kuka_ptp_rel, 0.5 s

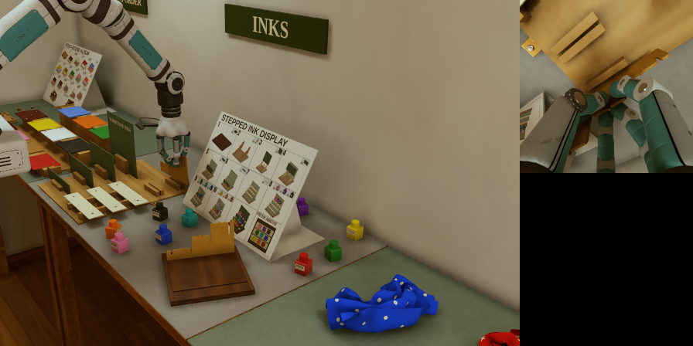R joints -12 50 89 0 41 9, 639 122 955, 0 0 -100, 100 5 0, 2, tips 0 -10 147, 21 -9 147, 7 6 146, -5 6 146, -20 -8 146. Torso joints 823. Base. Camera -112 -1412 1617, 53 75 -38, 82 -57 0

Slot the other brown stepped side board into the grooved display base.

PTP_REL {A1 0.02, A2 -0.48, A3 0.28, A4 0.00, A5 0.19, A6 -0.02}
GRIP(0.0)
SET_thumb({thumb_x 0.0, thumb_y 2.1, thumb_z -1.4})
SET_ring({ring_x 1.3, ring_y -0.3, ring_z -0.6})
SET_little({little_x -0.5, little_y 6.5, little_z 0.0})
